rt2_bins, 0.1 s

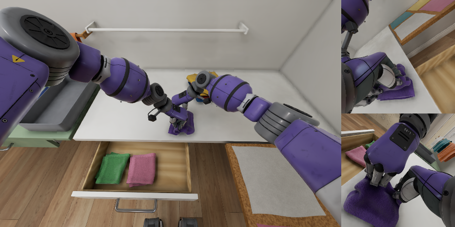R 547 -41 844, 0 0 -100, 1 100 0, 0, tips 17 36 124, 21 52 126, 4 50 127, -12 47 121. L 464 -36 846, 0 1 -100, -1 100 1, 0, tips 13 -37 124, 21 -51 126, 2 -50 127, -12 -47 121. Base. Head 0 52. Camera 141 0 1355, 62 0 -78, 0 -100 0

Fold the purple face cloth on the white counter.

0 128 125 129 130 128 128 255 128 128 128 128 128 128 128 128 128 128 128 128 128 125 130 131 128 128 255 128 128 128 128 128 128 128 128 128 128 128 128 128 128 128 128 128
